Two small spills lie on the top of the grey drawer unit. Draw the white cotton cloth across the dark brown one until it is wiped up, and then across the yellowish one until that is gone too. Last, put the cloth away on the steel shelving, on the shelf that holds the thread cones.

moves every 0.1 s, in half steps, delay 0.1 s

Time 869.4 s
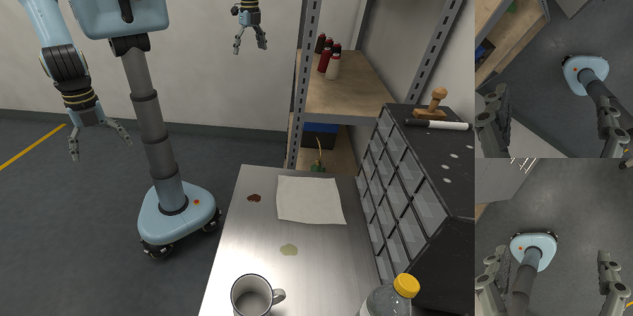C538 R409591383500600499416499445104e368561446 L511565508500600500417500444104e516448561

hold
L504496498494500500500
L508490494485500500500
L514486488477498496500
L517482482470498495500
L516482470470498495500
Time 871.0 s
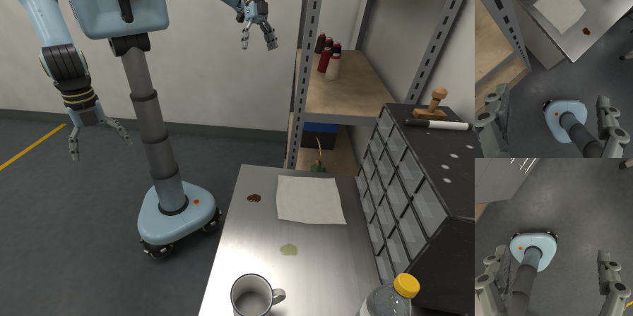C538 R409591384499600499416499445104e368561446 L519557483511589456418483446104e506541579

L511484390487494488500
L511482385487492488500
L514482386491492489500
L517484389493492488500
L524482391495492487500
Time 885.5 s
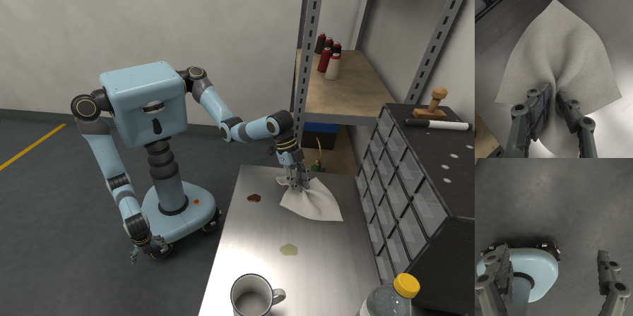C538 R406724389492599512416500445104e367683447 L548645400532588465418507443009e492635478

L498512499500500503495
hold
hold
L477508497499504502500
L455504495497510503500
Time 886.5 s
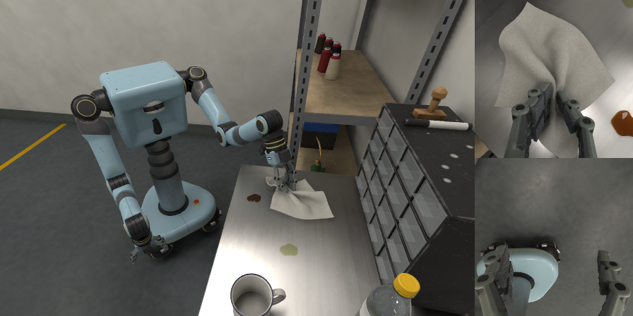C538 R406724389492599512416499445104e367683447 L535645398525588459411505456008e487640477

L461504497500518503500
L460504496499518504500
L460504496499520504500
L460504496500520503500
L460506496500520503500
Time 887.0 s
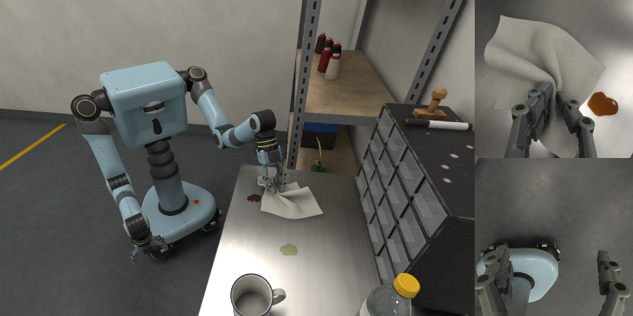C538 R406724389492599512416500445104e367683447 L526645397516588456405503470008e484643477

L451506494502524504500
L439506492501526506500
L435506485500520503500
L434506480500512503500
L435506475
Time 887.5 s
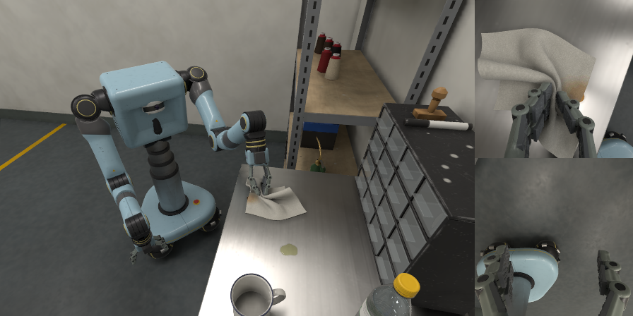C538 R406724389492599512416499445104e367683447 L511645394508588454401501486008e477645474

L442506476503504503500
L464506484
L491506492500502503500
L525506505
L550506512497498500500
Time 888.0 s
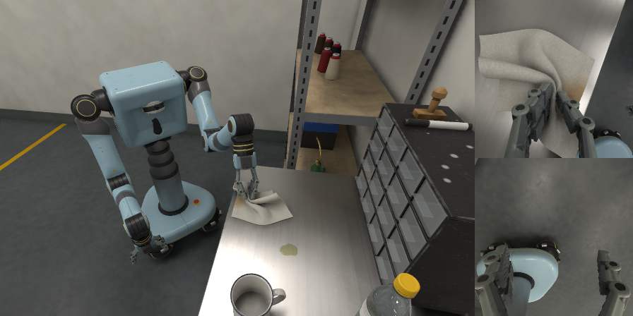C538 R406724389492599512416500445104e367683447 L505645391506589454401500487008e473644472

L568504514497490500500
L576504511498480499500
L585504507498472499500
L589502505498466499500
L591502505496462499500
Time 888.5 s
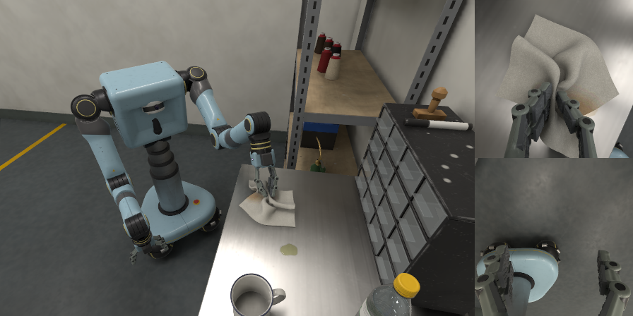C538 R406724389492599512416500445104e367683447 L524645393515588455405500469008e484641475

L590502504496462499500
L576500502497468497500
L559500504497476497500
L533502504498486499500
hold
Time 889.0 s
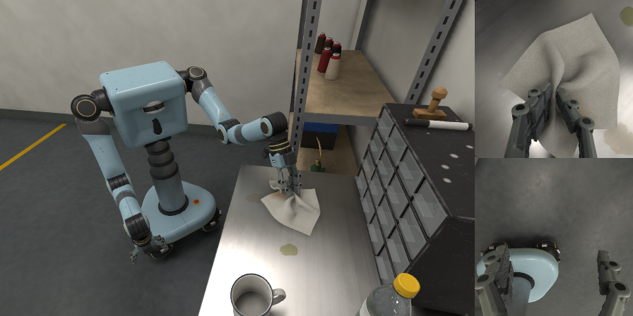C538 R406724389492599512416500445104e367683447 L541645394526587458415500448008e490636476

hold
hold
hold
L499502473497500497500
L494504444493502496500
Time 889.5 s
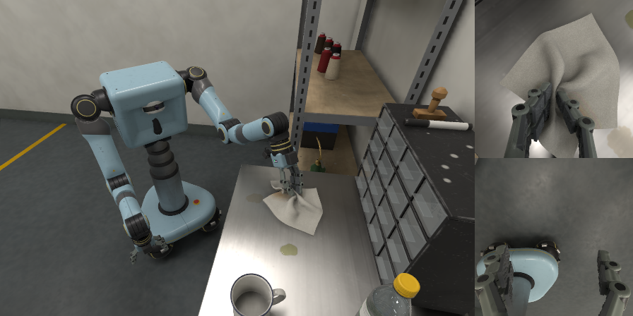C538 R406724389492599512416499445104e367683447 L541645392527586457415500448008e490635476

L489504421488506493500
L489502416484508492500
L489502416479510491500
L489502419479510491500
L486502422482510490500
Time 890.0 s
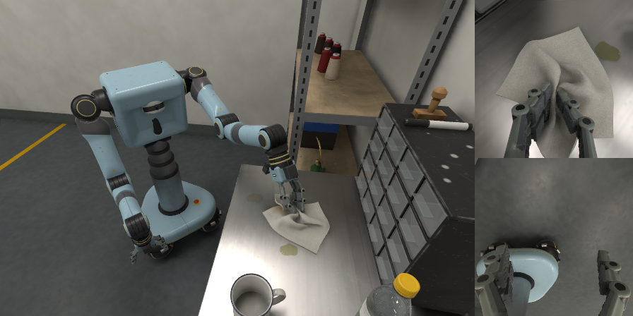C538 R406724389492599512416499445104e367683447 L539644372529578444411500454008e486625470

L483504426484510492500
L464504442488510496500
L443504459494510498500
L431504467497508500500
L429504470499508502500
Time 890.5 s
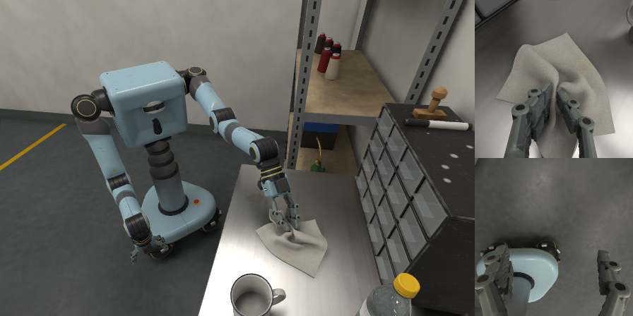C538 R406724389492599512416499445104e367683447 L528644358528572436408501461008e481618467

L430506472502510501500
L432506473502510501500
L444504477502508501500
L463504485499506502500
L500504500499502502500
